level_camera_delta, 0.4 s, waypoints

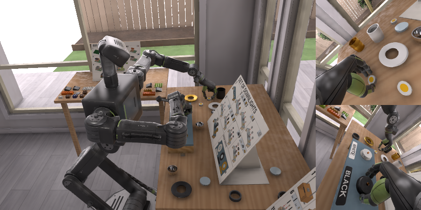R 68 855 1229, 4 100 0, 42 -2 91, 54, tips 15 12 125, 24 81 125, 6 81 126, -10 40 66, -21 39 59. L 269 911 1541, 0 100 0, -99 0 11, 27, tips 15 -27 125, 24 -69 125, 6 -68 125, -10 -40 66, -21 -39 60. Base. Camera 1752, -4 52 85, 100 8 0

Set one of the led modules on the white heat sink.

R500500500500500500501t500500500i500501500m500500500r500500500l500500499 L499507500500500500482t500496499i500502500m500504500r499500500l501500500 B500500500
